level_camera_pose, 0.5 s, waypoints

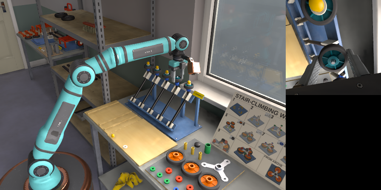R 192 663 1364, 0 100 0, 80 0 61, 55. Base. Camera 924, -1 49 87, 100 2 0
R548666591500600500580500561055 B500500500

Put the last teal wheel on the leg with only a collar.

R548668591500600500580500561044
